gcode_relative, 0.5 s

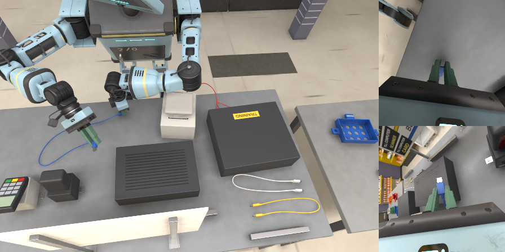R 638 -158 194, 63 46 -63, 3 -82 -57, 16. L 391 -90 23, 0 0 -100, 94 34 0, 12. Base. Camera 1089 99 1012, -51 10 -85, 12 99 5

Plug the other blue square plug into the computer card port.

T1 G91 G1 X-13.2 Y-81.1 Z-31.3 A-9.4 B-0.5 C-0.4 S0.0
T2 G91 G1 X26.1 Y27.5 Z68.4 A-10.0 B-4.3 C-21.5 S0.0
